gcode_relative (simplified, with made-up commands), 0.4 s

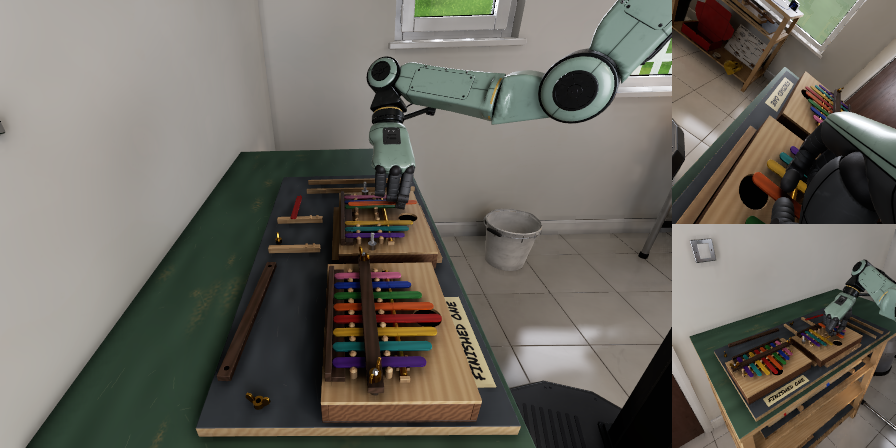R 526 -50 86, 1 1 -100, -28 96 1, 1, tips 22 41 129, 24 69 131, 8 54 78, -13 50 69. Camera 431 629 434, 28 -82 -50, -95 -30 -3

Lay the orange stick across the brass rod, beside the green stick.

G91 G1 X-0.5 Y-1.7 Z-2.7 A-0.1 B0.2 C1.0 S0.2
